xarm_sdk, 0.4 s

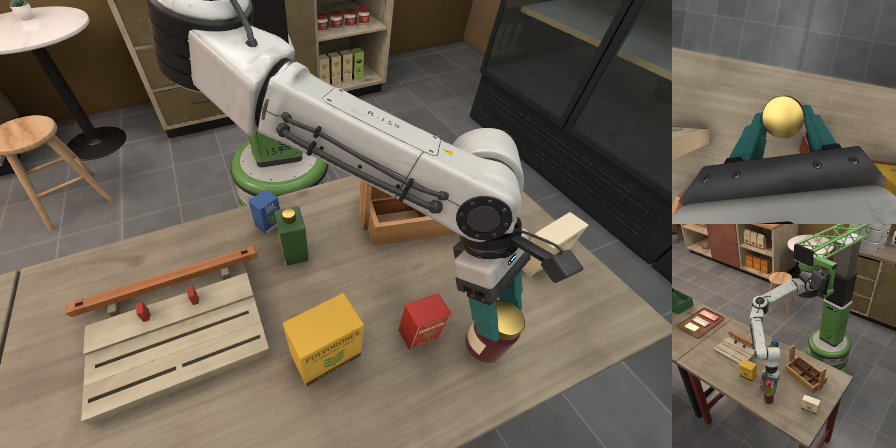R 935 238 118, 37 21 -90, 51 -86 1, 52. Base. Camera 1107 -31 571, -64 15 -75, 23 97 -1
arm.set_servo_cartesian([935.3, 238.0, 117.8, 179.6, -25.3, 30.5])
arm.set_gripper_position(468)
base.move(0.0, 0.0, 0.0)

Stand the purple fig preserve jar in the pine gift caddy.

arm.set_servo_cartesian([847.4, 254.0, 151.7, 179.8, -25.7, 29.0])
arm.set_gripper_position(380)
